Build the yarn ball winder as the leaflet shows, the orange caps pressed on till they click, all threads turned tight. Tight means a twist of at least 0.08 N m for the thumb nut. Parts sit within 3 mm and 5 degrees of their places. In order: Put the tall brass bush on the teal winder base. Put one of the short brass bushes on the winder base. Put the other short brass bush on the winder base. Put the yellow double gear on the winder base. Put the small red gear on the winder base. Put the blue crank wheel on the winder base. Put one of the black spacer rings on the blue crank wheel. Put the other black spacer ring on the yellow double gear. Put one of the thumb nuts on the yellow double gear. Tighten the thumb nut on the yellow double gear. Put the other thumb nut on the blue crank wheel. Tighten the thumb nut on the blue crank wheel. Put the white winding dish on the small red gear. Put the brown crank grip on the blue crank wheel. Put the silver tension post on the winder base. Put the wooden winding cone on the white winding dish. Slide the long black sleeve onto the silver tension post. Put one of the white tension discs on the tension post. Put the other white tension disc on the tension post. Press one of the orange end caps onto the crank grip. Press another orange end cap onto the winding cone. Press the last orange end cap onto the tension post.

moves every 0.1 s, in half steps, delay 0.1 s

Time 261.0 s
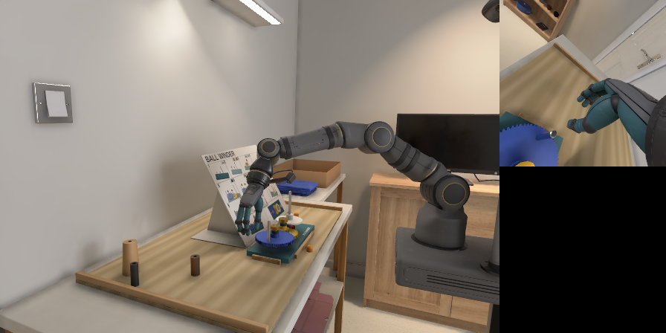C509 R502573449502600499442500418035t512515605i520563605m505563605e591515486

R489508431
R494504462
R497502484
hold
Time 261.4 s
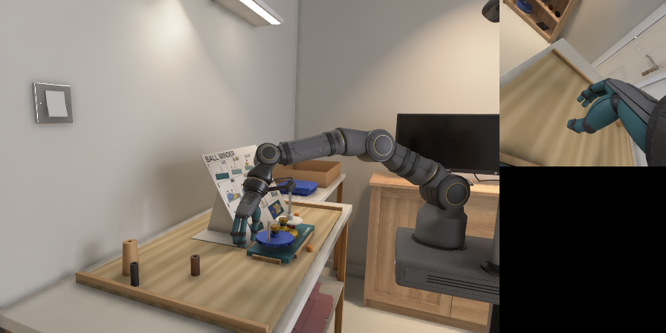C509 R500574437501600500444500417035t512515605i520563605m505563605e588520478

hold
R501498503
hold
B504502500
R501498503 B514508499
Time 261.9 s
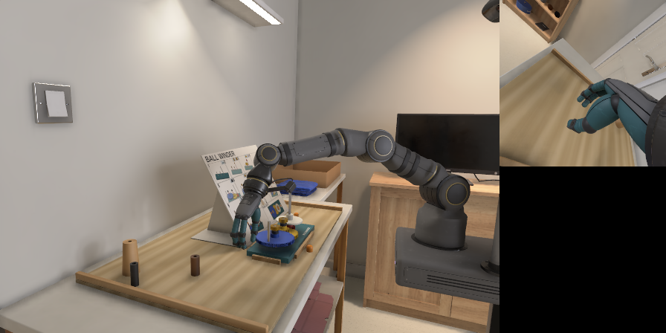C509 R500575436500600500444500417035t512515605i520563605m505563605e588521478

B527516497
B538523496
B545527496
B545527497
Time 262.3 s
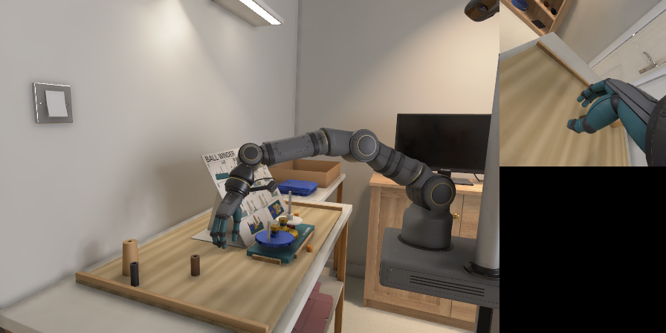C509 R485575436500600500443500418035t512515605i520563605m505563605e577521477

B540523497
B529517497
B514509498
hold
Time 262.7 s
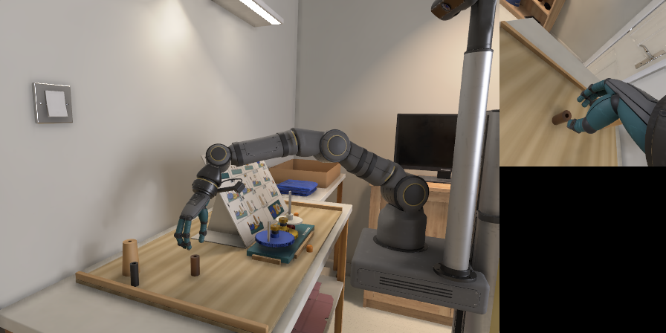C509 R467575436501600499442500418035t512515605i520563605m505563605e558521476

hold
hold
hold
hold
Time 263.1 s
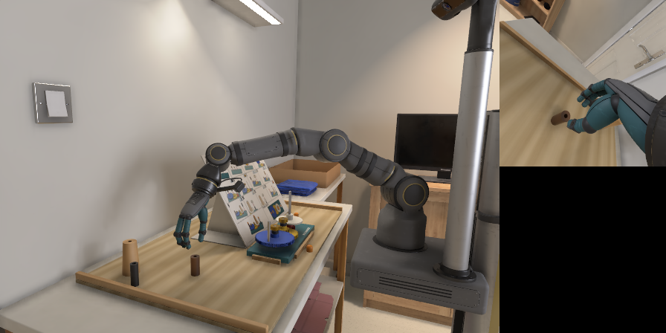C509 R468575436500600499442500418035t512515605i520563605m505563605e557521475

hold
R499502502
R499506504500498500500
R499508504
R498508506502498501500
hold
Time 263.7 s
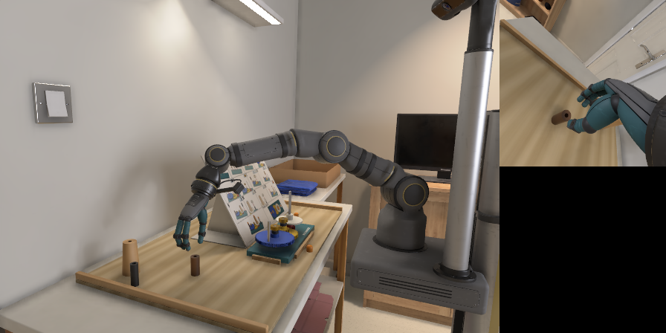C509 R467576436501600500443500418035t512515605i520563605m505563605e556522476

hold
hold
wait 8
R506510502
R508522501
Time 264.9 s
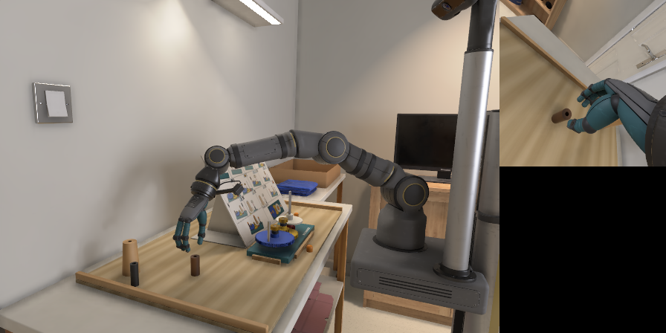C509 R467577436500600501443501418035t512515605i520563605m505563605e556522475

R506536500
R504544499
R502540501
R502530501
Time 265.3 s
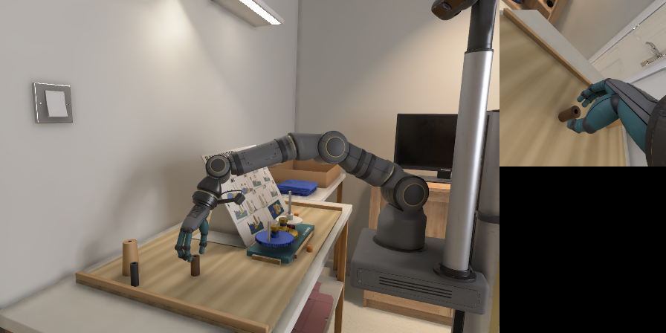C509 R468584436500600501443501418035t512515605i520563605m505563605e556522476

hold
hold
hold
Rt500505499i500498500m500497500
Rt500507499i500496500m500495500
